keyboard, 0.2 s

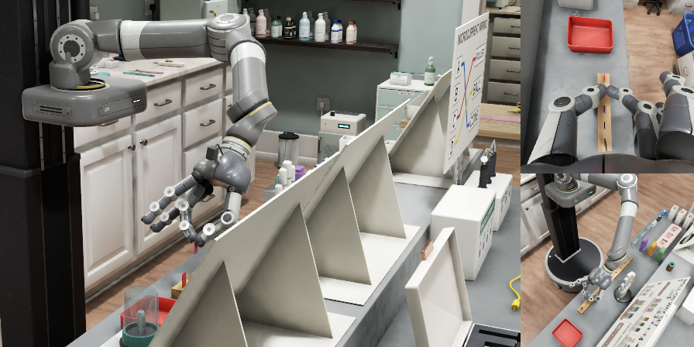R -110 575 1578, -36 76 -54, -89 -10 45, 0, tips 0 -12 174, 30 96 176, 0 7 175, -30 105 172. Camera 1536, 1 27 96, 100 -2 0

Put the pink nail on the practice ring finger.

> d10 r41 w7 ring 0 -1 0
